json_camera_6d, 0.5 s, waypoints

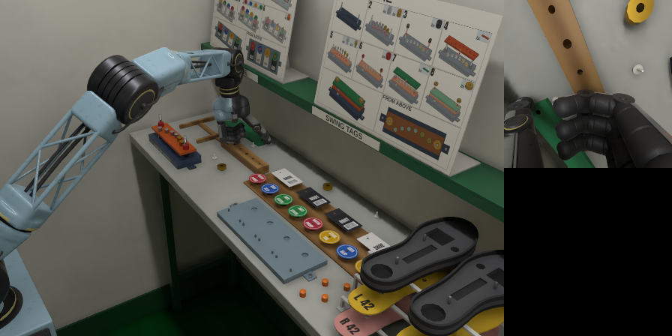R -54 -76 1654, 8 84 54, -99 12 -5, 57, tips 0 -106 168, 30 -25 119, 0 -25 119, -30 -25 119. Base. Camera 783, -1 -86 -51
{"arm": {"position": [-0.054, -0.076, 1.654], "rotation": [0.110, 0.528, -0.842, -0.991, 0.124, -0.052], "gripper": 0.057, "thumb": [0.000, -0.106, 0.168], "index": [0.030, -0.025, 0.119], "middle": [0.000, -0.025, 0.119], "ring": [-0.030, -0.025, 0.119]}, "base": [0.000, 0.000, 0.000]}

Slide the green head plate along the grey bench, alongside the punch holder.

{"arm": {"position": [-0.060, -0.078, 1.661], "rotation": [0.113, 0.529, -0.841, -0.991, 0.122, -0.057], "gripper": 0.056, "thumb": [0.000, -0.104, 0.169], "index": [0.030, -0.025, 0.119], "middle": [0.000, -0.025, 0.119], "ring": [-0.030, -0.025, 0.119]}, "base": [0.000, 0.000, 0.000]}
